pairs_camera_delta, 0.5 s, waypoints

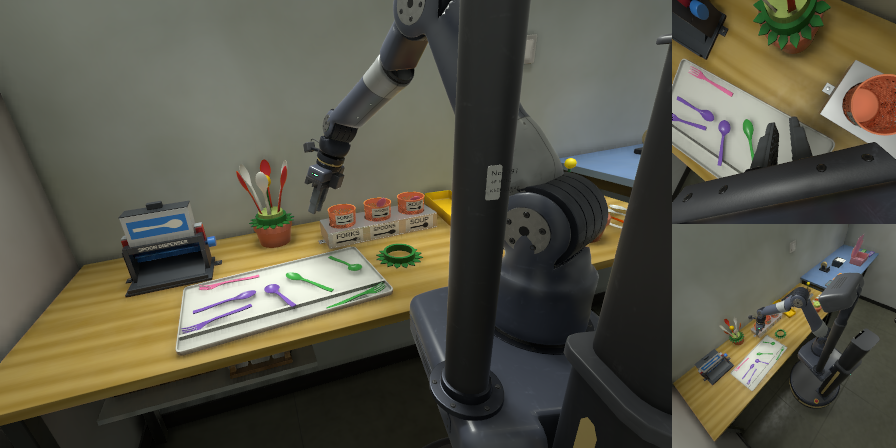R -55 -44 918, -29 84 45, 47 -29 84, 17. Base. Camera 468, -9 -91 -39

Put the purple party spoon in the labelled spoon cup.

position x=-112 y=+101 z=-76 rotation rx=+0.8 ry=-34.4 rz=+2.5
